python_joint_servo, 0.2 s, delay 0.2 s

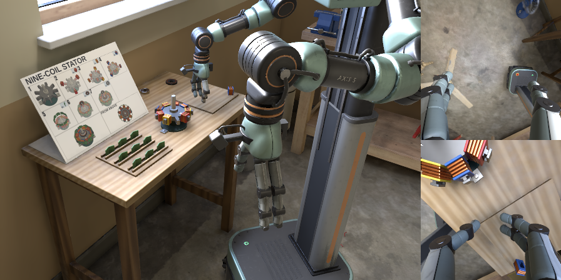R joints -20 25 92 24 -72 82, 293 -381 72, 0 -1 -100, 15 -99 0, 34, tips 0 -27 145, 12 24 146, -12 23 146. L joints 18 55 85 54 -105 86, 465 547 375, 0 0 -100, 0 -100 0, 126, tips 0 75 145, 12 -74 147, -12 -74 147. Torso joints 945. Base. Camera 711 1052 835, -26 -80 -54, -96 29 4
right.servo_j([-0.346, 0.434, 1.605, 0.425, -1.258, 1.440])
right.gripper.move(0.034)
right.move_thumb(0.000, -0.027, 0.145)
right.move_index(0.012, 0.024, 0.146)
right.move_middle(-0.012, 0.023, 0.146)
left.servo_j([0.313, 0.954, 1.482, 0.935, -1.832, 1.496])
left.gripper.move(0.126)
left.move_thumb(0.000, 0.075, 0.145)
left.move_index(0.012, -0.074, 0.147)
left.move_middle(-0.012, -0.074, 0.147)
torso.move(0.945)
base.move(0.000, 0.000, 0.000)

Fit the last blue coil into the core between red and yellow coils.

right.servo_j([-0.662, 0.706, 1.655, 0.660, -0.978, 1.526])
right.gripper.move(0.032)
right.move_thumb(0.000, -0.025, 0.146)
right.move_middle(-0.012, 0.024, 0.146)
left.servo_j([0.319, 0.948, 1.476, 0.927, -1.835, 1.491])
